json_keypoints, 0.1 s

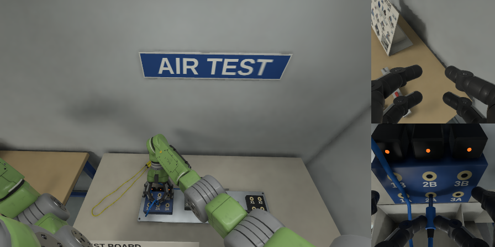R 363 133 92, -59 0 -81, 1 -100 0, 111, tips 18 -72 146, 18 55 150, -18 7 145, -18 -15 146. L 417 686 471, 44 62 -65, 82 -57 0, 26, tips 18 21 146, 18 -21 147, -18 -21 147, -18 21 147. Base. Camera 113 6 863, 68 2 -73, 3 -100 0
{"right": {"points": [433.2, 133.8, 189.3, 362.6, 198.9, 92.0, 363.2, 68.0, 92.0], "thumb": [18.4, -71.8, 146.5], "index": [18.4, 55.0, 150.5], "middle": [-18.4, 7.2, 145.3], "ring": [-18.4, -14.9, 146.4]}, "left": {"points": [364.0, 610.8, 548.7, 435.5, 672.5, 471.1, 397.7, 698.9, 471.0], "thumb": [18.4, 21.1, 146.4], "index": [18.4, -21.0, 146.8], "middle": [-18.4, -21.0, 146.8], "ring": [-18.4, 20.7, 146.8]}, "base": [0.0, 0.0, 0.000]}

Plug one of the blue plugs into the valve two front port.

{"right": {"points": [432.5, 133.2, 186.3, 361.9, 198.0, 88.9, 362.7, 67.3, 89.1], "thumb": [18.4, -71.9, 146.5], "index": [18.4, 55.4, 150.4], "middle": [-18.4, -26.5, 122.1], "ring": [-18.4, 23.2, 122.9]}, "left": {"points": [363.9, 610.9, 548.5, 435.5, 672.6, 471.1, 397.7, 699.1, 470.9], "thumb": [18.4, 21.2, 146.4], "index": [18.4, -21.3, 146.9], "middle": [-18.4, -21.3, 146.9], "ring": [-18.4, 21.0, 146.9]}, "base": [0.1, -0.1, -0.001]}
